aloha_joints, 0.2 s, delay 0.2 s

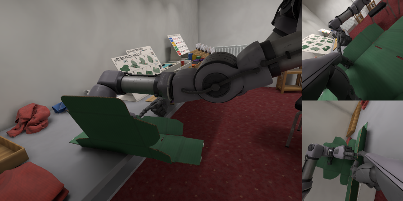R joints 25 13 74 94 -87 33, 533 -112 858, -44 89 14, 80 46 -39, 0, tips 31 82 89, 30 143 96, 5 40 64, -11 38 58, -27 36 55. L joints 60 -13 31 32 -87 -94, 644 18 796, 11 -5 -99, 21 98 -3, 96, tips 15 9 122, 26 -104 125, 5 -106 126, -11 -40 66, -27 -38 59. Torso joints 366. Base. Camera 394 534 1150, 25 -90 -36, -97 -23 -11
[1.052, -0.233, 0.537, 0.560, -1.512, -1.635, 1.00, 0.015, 0.009, 0.122, 0.026, -0.104, 0.125, 0.005, -0.106, 0.126, -0.011, -0.040, 0.066, -0.027, -0.038, 0.059, 0.442, 0.221, 1.287, 1.640, -1.524, 0.582, 0.00, 0.031, 0.082, 0.089, 0.030, 0.143, 0.096, 0.005, 0.040, 0.064, -0.011, 0.038, 0.058, -0.027, 0.036, 0.055, 0.366, 0.000, 0.000, 0.000]

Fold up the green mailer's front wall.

[1.045, -0.234, 0.544, 0.554, -1.514, -1.633, 1.00, 0.016, 0.008, 0.123, 0.026, -0.107, 0.124, 0.005, -0.106, 0.125, -0.011, -0.040, 0.066, -0.027, -0.037, 0.060, 0.441, 0.219, 1.280, 1.650, -1.523, 0.561, 0.00, 0.031, 0.083, 0.089, 0.030, 0.142, 0.098, 0.005, 0.041, 0.064, -0.011, 0.038, 0.058, -0.027, 0.036, 0.055, 0.366, 0.000, 0.000, 0.001]
